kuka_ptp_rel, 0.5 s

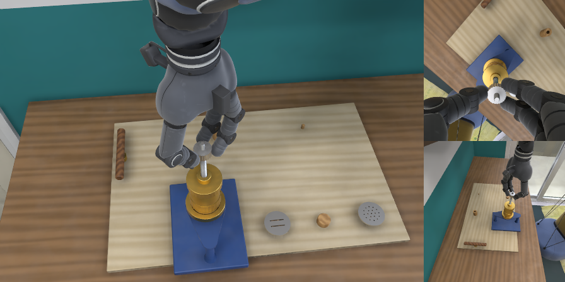R joints 141 16 -129 105 -58 40 -117, 737 -48 1065, 0 -1 -100, 33 -94 1, 17, tips 0 -20 176, 15 19 178, -15 19 178. Torso joints 548. Camera 424 88 1551, 53 -26 -81, -46 -89 -1

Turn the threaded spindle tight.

PTP_REL {A1 -4.65, A2 2.73, A3 6.94, A4 -1.06, A5 -8.28, A6 -3.14, A7 51.31}
GRIP(1.8)
SET_index({index_x 0.0, index_y 1.2, index_z 0.1})
